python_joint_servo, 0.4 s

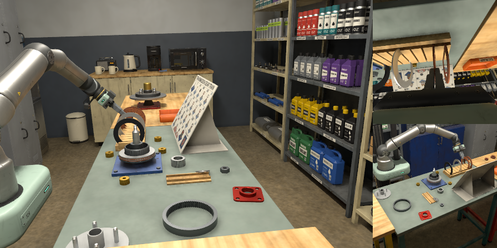R joints -81 59 -2 57 -49 63 103, 320 681 933, 71 3 -70, -1 100 3, 2. Torso joints 498. Base. Camera 474 -727 1247, 10 96 -26, 99 -11 -3
arm.servo_j([-1.408, 1.028, -0.033, 0.989, -0.853, 1.104, 1.796])
arm.gripper.move(0.002)
torso.move(0.498)
base.move(0.000, 0.000, 0.000)

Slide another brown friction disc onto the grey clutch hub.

arm.servo_j([-1.403, 0.976, -0.024, 0.957, -0.832, 1.169, 1.721])
arm.gripper.move(0.000)
